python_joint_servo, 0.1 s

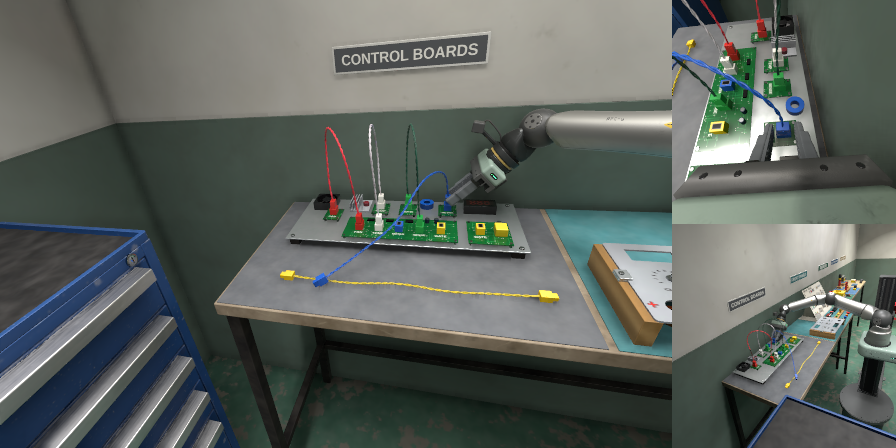R joints 112 78 80 74 140 -52 -55, 341 -620 63, 71 0 -70, 0 -100 0, 29. Torso joints 432. Base. Camera 384 162 438, 27 -83 -49, -96 -25 -10
arm.servo_j([1.959, 1.367, 1.392, 1.285, 2.446, -0.909, -0.957])
arm.gripper.move(0.029)
torso.move(0.432)
base.move(0.000, 0.000, 0.000)

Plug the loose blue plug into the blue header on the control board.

arm.servo_j([1.976, 1.358, 1.401, 1.295, 2.450, -0.919, -0.956])
